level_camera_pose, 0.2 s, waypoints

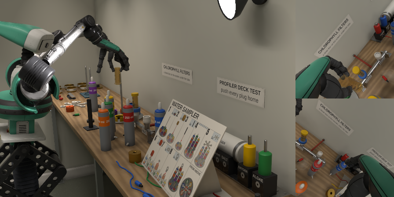R -162 237 1560, 0 100 0, 91 0 41, 96, tips 15 -12 123, 21 106 124, 4 106 125, -13 107 122, -28 104 102. L -169 288 1884, -1 100 1, -100 -1 -7, 23, tips 15 -27 124, 23 -64 126, 6 -65 126, -10 -43 56, -22 -42 51. Base. Camera 623, -1 23 97, 100 4 0
R459559640500600500591500541096t500500500i500500500m500500500r500500500l500500500 L458572721499600501400499493023t500500500i500500500m500500500r500500500l500500500 B500500500

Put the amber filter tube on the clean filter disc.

L475573703500600501401500514008t501483496i499509498m501509496l501501501
